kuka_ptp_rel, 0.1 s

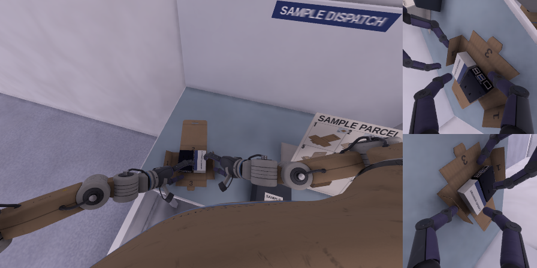R joints 19 48 -85 127 18 -53 39, 289 -134 62, 54 39 -74, 60 44 67, 48, tips 0 -32 146, 0 33 147. L joints 42 27 -93 100 -14 -22 48, 300 -30 49, 21 -74 -64, -17 62 -77, 70, tips 0 44 147, 0 -43 147. Torso joints 638. Base. Head -18 57. Camera 80 -23 644, 52 -17 -84, -31 -95 0

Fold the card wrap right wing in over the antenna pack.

R: PTP_REL {A1 0.30, A2 2.06, A3 0.31, A4 -0.33, A5 -1.60, A6 2.12, A7 1.85}
R: GRIP(50.2)
L: PTP_REL {A1 -0.21, A2 3.91, A3 0.14, A4 3.37, A5 0.08, A6 0.43, A7 -0.54}
L: GRIP(84.5)
